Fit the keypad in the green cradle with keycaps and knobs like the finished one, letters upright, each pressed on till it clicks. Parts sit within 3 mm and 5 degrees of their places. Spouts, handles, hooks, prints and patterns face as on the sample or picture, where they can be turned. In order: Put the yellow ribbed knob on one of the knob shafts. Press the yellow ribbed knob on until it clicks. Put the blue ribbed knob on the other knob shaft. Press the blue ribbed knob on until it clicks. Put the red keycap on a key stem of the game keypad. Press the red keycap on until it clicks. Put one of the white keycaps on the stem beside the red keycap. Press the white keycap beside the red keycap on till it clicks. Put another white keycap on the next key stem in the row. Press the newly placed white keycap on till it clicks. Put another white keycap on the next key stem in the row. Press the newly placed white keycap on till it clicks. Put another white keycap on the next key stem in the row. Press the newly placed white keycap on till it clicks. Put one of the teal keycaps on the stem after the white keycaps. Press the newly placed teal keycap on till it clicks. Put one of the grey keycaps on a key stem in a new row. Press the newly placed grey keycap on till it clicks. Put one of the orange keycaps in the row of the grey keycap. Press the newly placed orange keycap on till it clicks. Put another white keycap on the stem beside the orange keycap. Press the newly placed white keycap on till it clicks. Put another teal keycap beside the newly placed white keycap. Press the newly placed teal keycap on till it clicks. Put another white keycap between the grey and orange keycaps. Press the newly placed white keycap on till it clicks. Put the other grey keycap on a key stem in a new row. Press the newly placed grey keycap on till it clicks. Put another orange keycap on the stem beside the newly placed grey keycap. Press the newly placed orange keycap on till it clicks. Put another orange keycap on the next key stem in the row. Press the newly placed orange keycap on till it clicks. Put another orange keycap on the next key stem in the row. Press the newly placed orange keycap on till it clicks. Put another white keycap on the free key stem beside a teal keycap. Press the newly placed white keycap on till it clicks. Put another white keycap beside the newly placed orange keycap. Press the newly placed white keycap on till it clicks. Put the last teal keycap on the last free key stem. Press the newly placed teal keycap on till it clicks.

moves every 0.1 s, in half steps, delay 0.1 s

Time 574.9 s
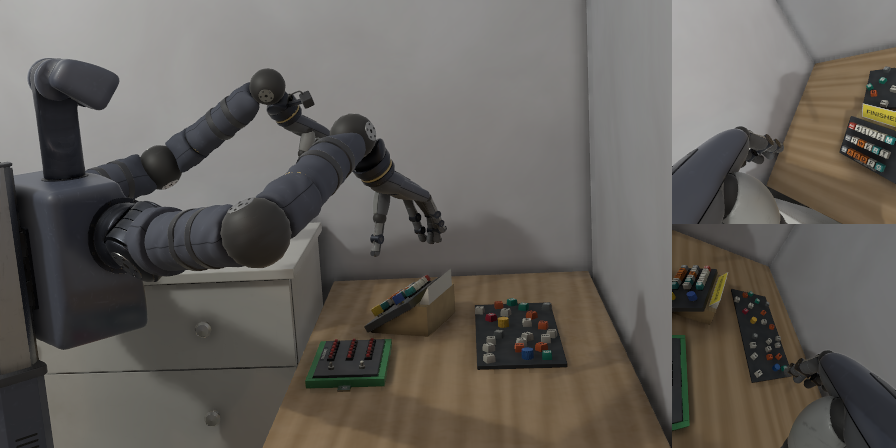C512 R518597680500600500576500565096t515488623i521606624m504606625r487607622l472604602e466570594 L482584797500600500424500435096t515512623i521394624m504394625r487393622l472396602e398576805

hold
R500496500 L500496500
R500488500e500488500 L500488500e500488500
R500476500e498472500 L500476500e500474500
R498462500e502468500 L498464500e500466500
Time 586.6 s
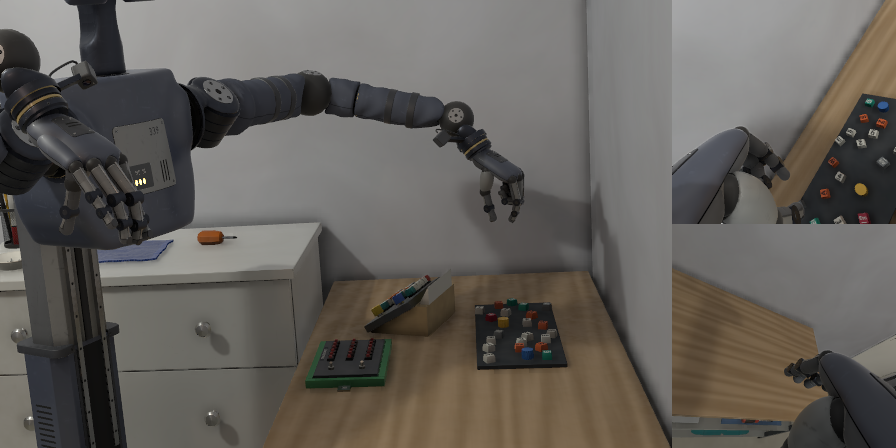C512 R427554544500600500585500448096t515488623i521606624m504606625r487607622l472604602e330527567 L574613770500600500419500559015t515474625i516433625m506456574r490459566l479461559e482543798

L491596469500518500500
L493596467500518500500
L493596467500518500500
L493594469500516500500
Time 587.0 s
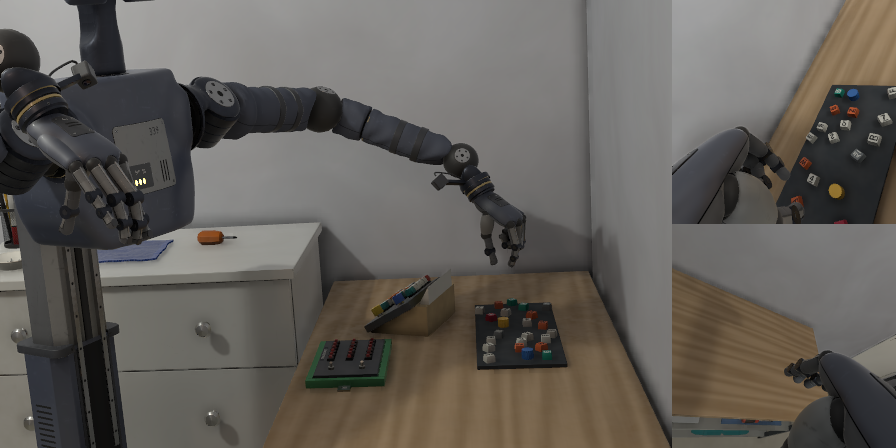C512 R427554544500600500585500448096t515488623i521606624m504606625r487607622l472604602e330527567 L573635763500600500428500569015t515474625i516433625m506456574r490459566l479461559e487553793

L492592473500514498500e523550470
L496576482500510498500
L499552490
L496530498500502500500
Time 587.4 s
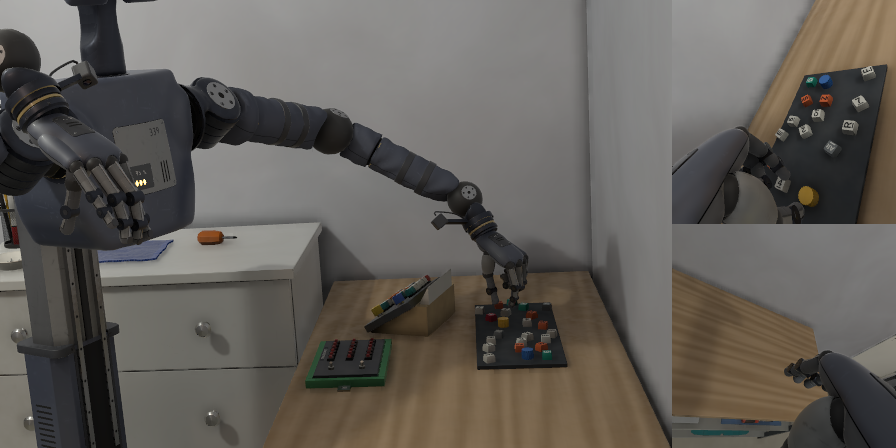C512 R427554544500600500585500448096t515488623i521606624m504606625r487607622l472604602e330528567 L572651759500600500433500575015t515474625i516433625m506456574r490459566l479461559e491563787

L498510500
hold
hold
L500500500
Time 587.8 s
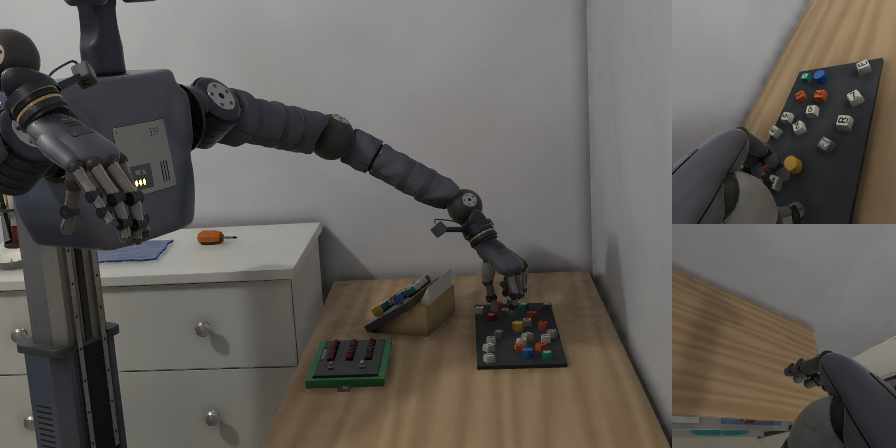C512 R427554544500600500585500448096t515488623i521606624m504606625r487607622l472604602e330528567 L571652759500600500434500575015t515474625i516433625m506456574r490459566l479461559e491564787

hold
L507500489
L518498475
L523498466
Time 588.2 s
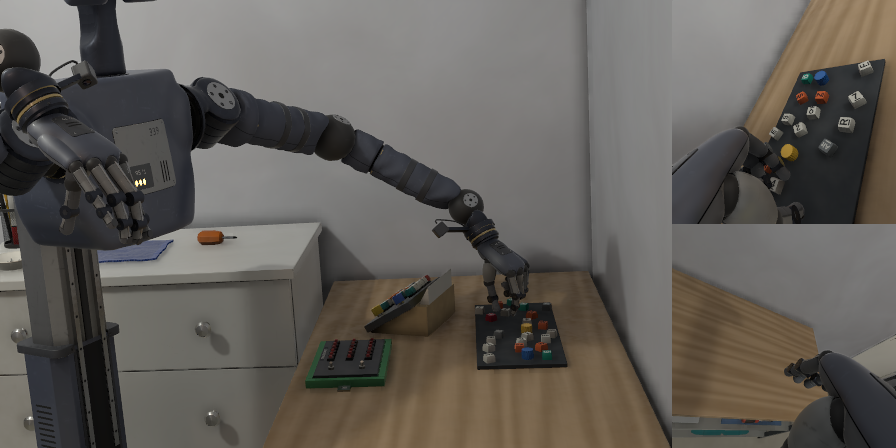C512 R427554544500600500585500448096t515488623i521606624m504606625r487607622l472604602e330528567 L573652757500600500434500575015t515474625i516433625m506456574r490459566l479461559e491564786

L523498466
L516500477
hold
hold
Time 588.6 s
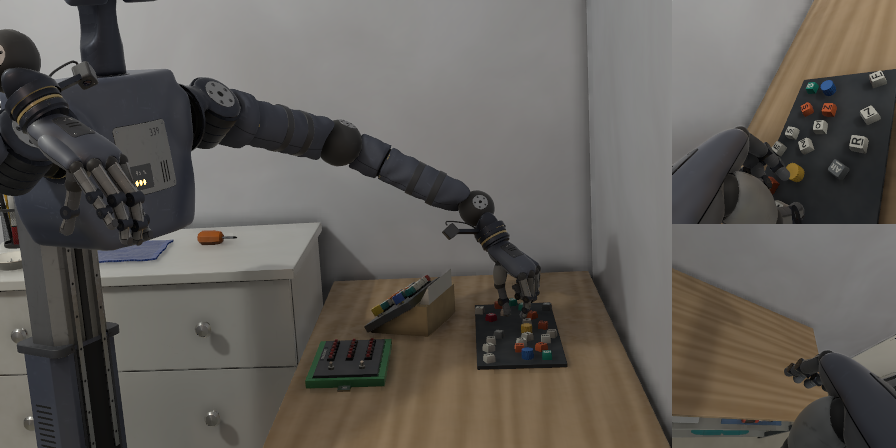C512 R427554544500600500585500448096t515488623i521606624m504606625r487607622l472604602e330528567 L577652751500600500434500575015t515474625i516433625m506456574r490459566l479461559e494566782

L500498500
hold
L507500491
L514500481
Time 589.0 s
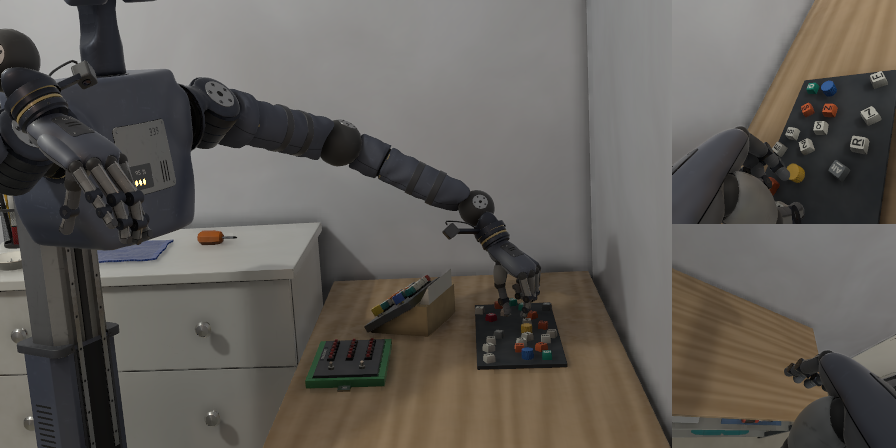C512 R427554544500600500585500448096t515488623i521606624m504606625r487607622l472604602e330528567 L577652751500600500434500575015t515474625i516433625m506456574r490459566l479461559e495567781

L518500475
L518500473
L513500483
hold
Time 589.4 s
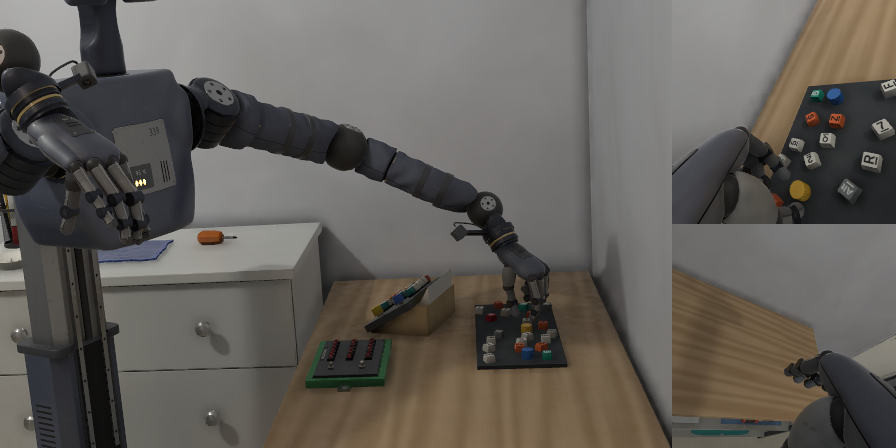C512 R427554544500600500585500448096t515488623i521606624m504606625r487607622l472604602e330528567 L581652746500600500434500575015t515474625i516433625m506456574r490459566l479461559e497569777

hold
hold
L500512500
L500524498
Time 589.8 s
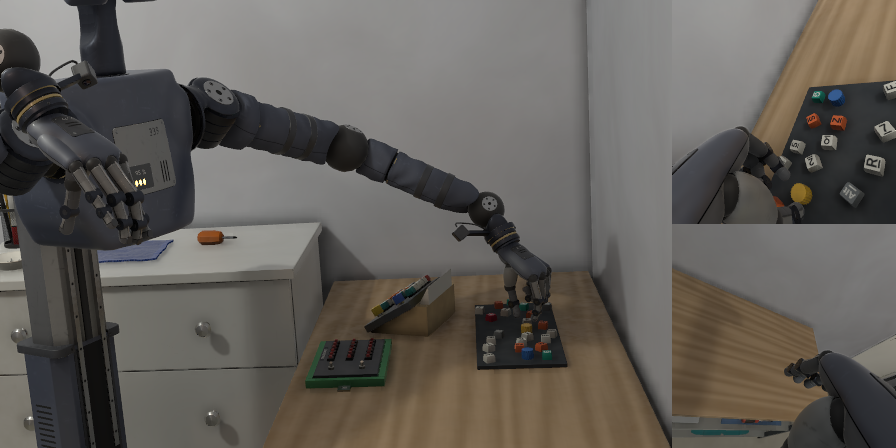C512 R427554544500600500585500448096t515488623i521606624m504606625r487607622l472604602e330528567 L581652746500600500434500575015t515474625i516433625m506456574r490459566l479461559e497569777

L500528498
L500524500
L498514500
L498504500
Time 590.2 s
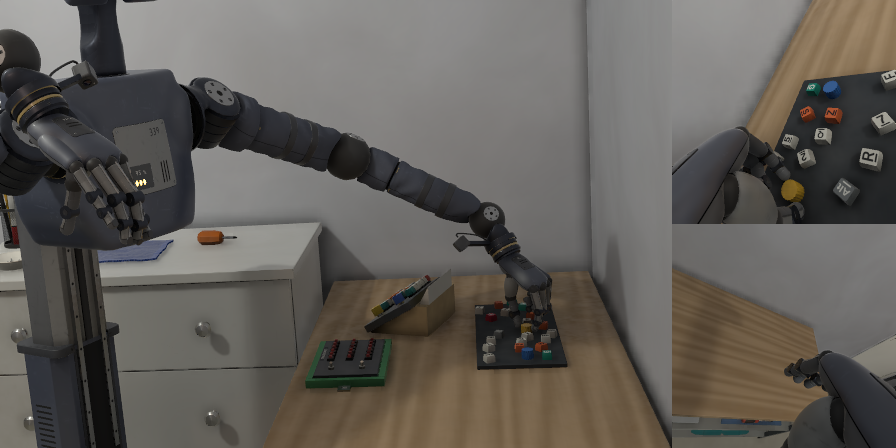C512 R427554544500600500585500448096t515488623i521606624m504606625r487607622l472604602e330528567 L581658745500600500434500575015t515474625i516433625m506456574r490459566l479461559e498573773

hold
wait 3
L500500500t500493500i500503501
hold
Lt500494499i500504500
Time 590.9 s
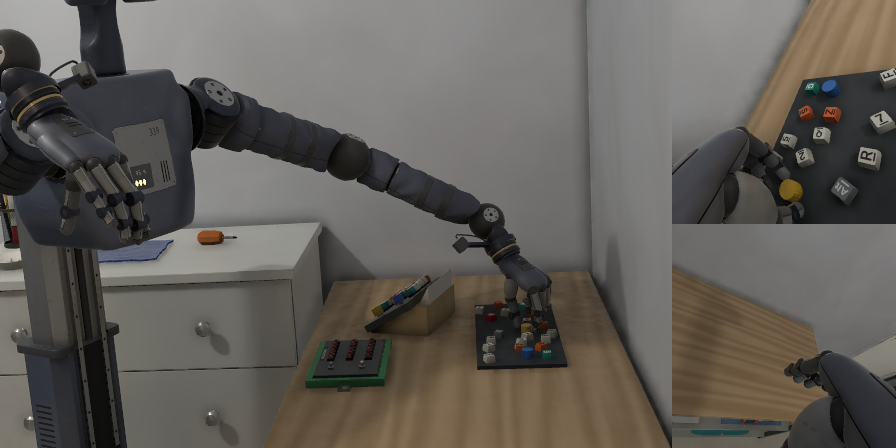C512 R427554544500600500585500448096t515488623i521606624m504606625r487607622l472604602e330528567 L581658746500600500434500575011t515471625i516434626m506456574r490459566l479461559e498573773

Li500507500
Lt500496499i500506499r500500499
Lt500493499i501507498m500500497r500500497l500500498
L500488500t500492498
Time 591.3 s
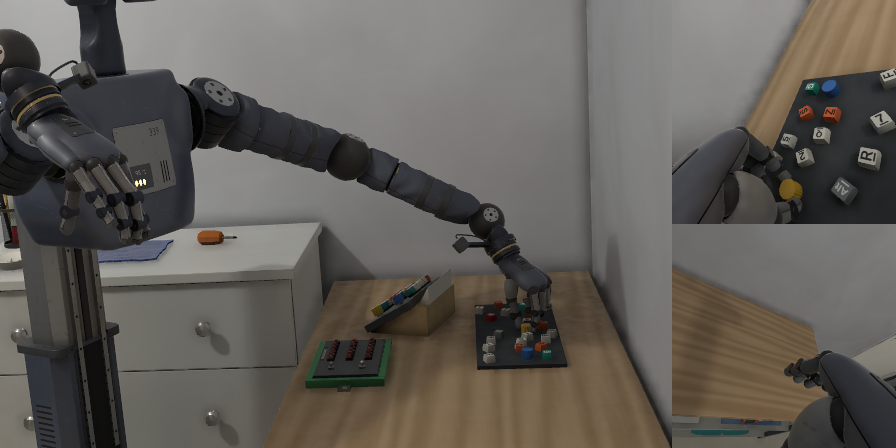C512 R427554544500600500585500448096t515488623i521606624m504606625r487607622l472604602e330528567 L581658746500600500434500575008t515469625i515437626m506456574r490459566l479461559e498573773

L500468500m500500497r500500497l501500497
L486452495500506500500t501493498m500500497r500500497e493458536
L459448483500518500500m500500497r500500497l500499498
L434460472500530500500
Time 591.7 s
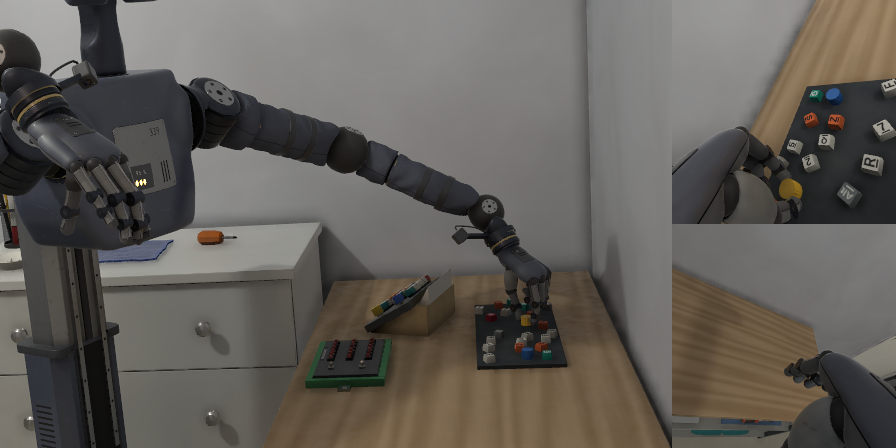C512 R428554544500600500585500448096t515488623i521606624m504606625r487607622l472604602e330528567 L579651745500600500436500577007t515468624i516436626m507456569r490459562l479461556e496565781

L413482465500540502500m500500498r500499498l500499498
L403496460500544502500
L401500458500546502500
L401500456498546502500
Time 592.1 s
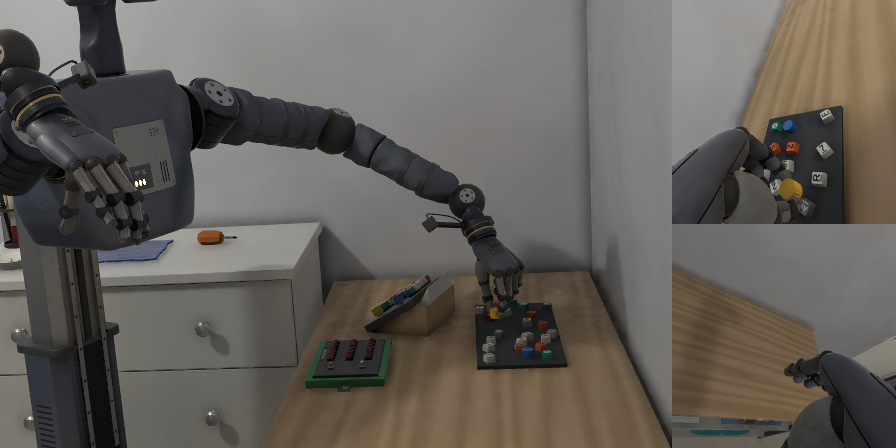C512 R427554544500600500585500448096t515488623i521606624m504606625r487607622l472604602e330528567 L560647737500600501462500592007t515468624i516436626m507456567r490459559l479459554e490559789

L399500455498546502500
L399500457500546500500
L399500457500546500500
L401500458500546502500
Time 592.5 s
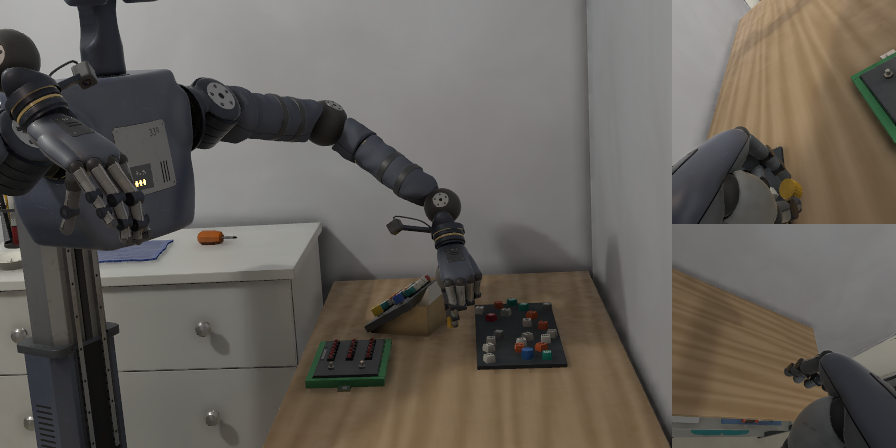C512 R427554544500600500585500448096t515488623i521606624m504606625r487607622l472604602e330528567 L538647728501600501495500600007t515468624i516436626m507456567r490459559l479459554e487556793

L401502458500546502500
L403500458500546502500
L401500458500546502500e506500495
L401500456498546502500
